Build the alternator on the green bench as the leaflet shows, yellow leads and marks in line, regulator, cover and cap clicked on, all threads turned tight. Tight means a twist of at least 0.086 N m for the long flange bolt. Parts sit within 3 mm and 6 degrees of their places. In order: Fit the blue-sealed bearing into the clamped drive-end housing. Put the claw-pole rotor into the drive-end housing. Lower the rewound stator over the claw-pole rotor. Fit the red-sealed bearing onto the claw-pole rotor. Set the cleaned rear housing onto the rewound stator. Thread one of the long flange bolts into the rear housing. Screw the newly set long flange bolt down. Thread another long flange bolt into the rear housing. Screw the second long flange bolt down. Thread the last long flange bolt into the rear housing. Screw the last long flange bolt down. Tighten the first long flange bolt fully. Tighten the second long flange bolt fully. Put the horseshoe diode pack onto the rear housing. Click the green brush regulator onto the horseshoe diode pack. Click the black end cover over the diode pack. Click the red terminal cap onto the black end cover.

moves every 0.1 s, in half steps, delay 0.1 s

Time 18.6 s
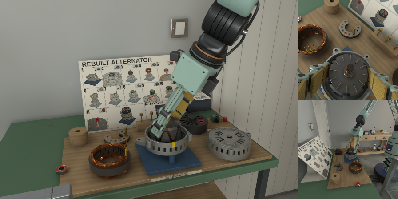C521 R512583418463589526558500581092e577413332

R503494497
hold
hold
R500504498500500500519
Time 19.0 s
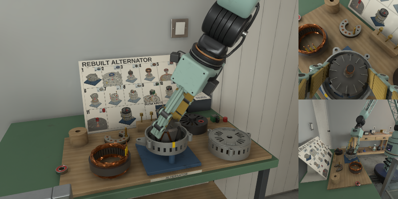C521 R512583418463589526558500581092e577414333

hold
hold
hold
hold
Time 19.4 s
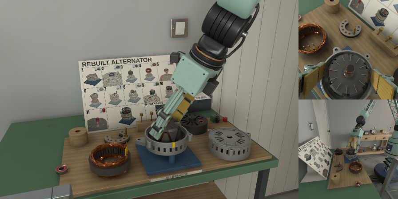C521 R512583418463589527558500581112e577414333

hold
R500500500
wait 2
R500484500500500500540
R498462500
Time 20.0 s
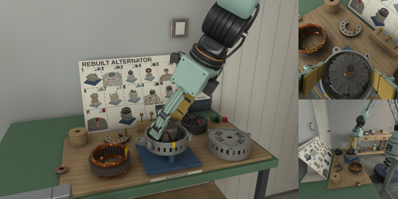C521 R512583418463589526558500581112e577414333

R495434497500496500500
R485420494500490500500
R456430486498484500500
R423454480498482500500
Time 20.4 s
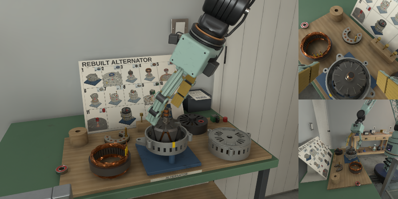C521 R510568417461589525554500584143e579407327

R402490473500480500500
R396514469500480500500
R398532470501480502500
R402540473501480504500
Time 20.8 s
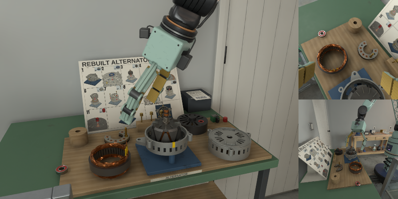C521 R489567411459589519541500591152e571409324

R416540474501482506500
R427538479501484506500
R446532483501488504500
R465526490501492504500
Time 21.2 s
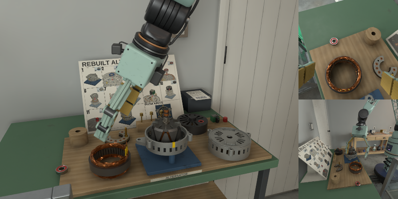C521 R472576406456589513529500596152e560418327

R482514496
hold
hold
hold
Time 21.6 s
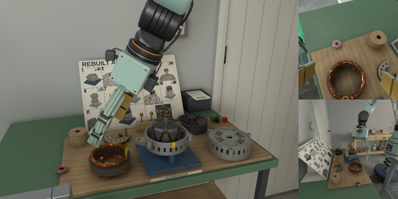C521 R468578405455588513527500596152e557421328

R502518500500498502500
R502536500
R500560502
R500574500
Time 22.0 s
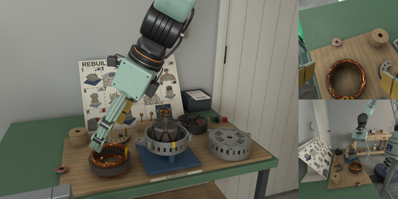C521 R469584405454588512526500597152e556423329

R500572500
R500558500
R500542498
R500532500
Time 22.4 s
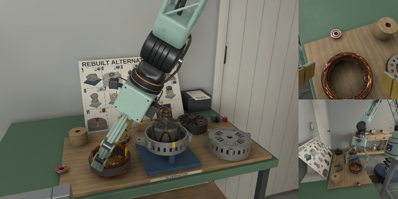C521 R469598405454588512526501597152e552432335

R500516500
hold
hold
R500500500502500500460
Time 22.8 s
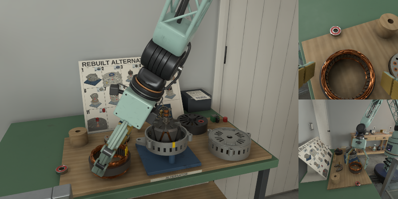C521 R469601405454588512526500597152e551434337

R500500500502500500460
R500500500500500500460
R500500500500500500460
R500500500500500500460
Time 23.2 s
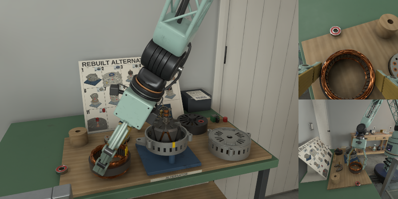C521 R469601405454588513526500597125e551434336

R500500500500500500490
R500500500500500500490
R500500500500500500490
hold
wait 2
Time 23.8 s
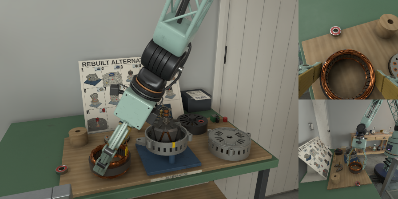C521 R469601405453588513526500597125e551434336

hold
R500486500500502500500
R502470500498504500500
R506444501499512498500
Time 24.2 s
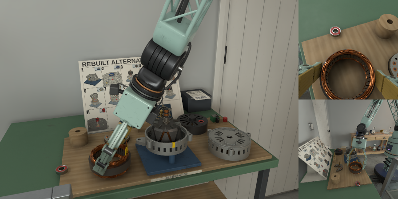C521 R469600405454588513527500596125e551434336

R511426505497522495500
R516420504497526495500
R521424507497526495500
R525428508497526495500
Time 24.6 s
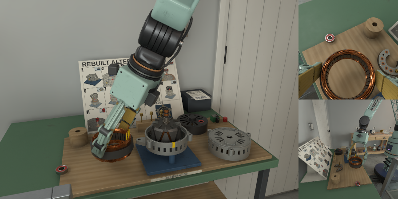C521 R472586406459589518542501591125e554424329

R529428509497528495500
R535426510499530496500
R538426511501532496500
R544424514501534496500
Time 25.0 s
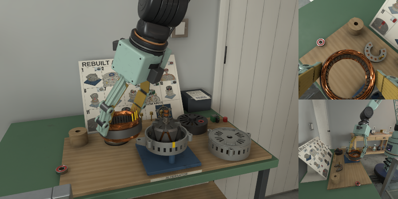C521 R478572408466591524561502579125e558414322

R548424515501534496500
R557422520501536496500
R567422522503540497500
R578436525504540499500
